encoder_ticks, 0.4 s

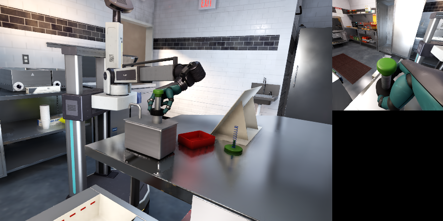R joints 38 96 267 -48 -111 151, 507 -566 1064, -8 -57 -82, -99 15 0, 48, tips 15 16 122, 24 79 124, 6 80 123, -9 30 74, -17 31 64. Torso joints 644. Base. Camera 719 -1346 1241, -22 95 -22, 97 23 6
2479,3137,267,1499,782,3762,48,15,16,122,24,79,124,6,80,123,-9,30,74,-17,31,64,644,0,0,2048

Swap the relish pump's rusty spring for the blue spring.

2484,3146,188,1491,1010,3546,33,18,52,110,22,63,121,6,57,116,-9,29,69,-16,30,59,644,0,0,2048
